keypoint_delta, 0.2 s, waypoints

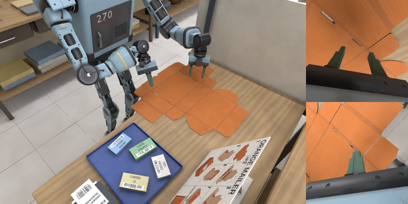R -5 749 845, 27 87 -42, -96 21 -18, 0. L 257 753 929, -1 98 -19, 98 -3 -20, 60. Base. Camera 1582, 0 73 69, 100 0 0

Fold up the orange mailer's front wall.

R486503534509495497510494492 L491500494485500485491498509 B500500500
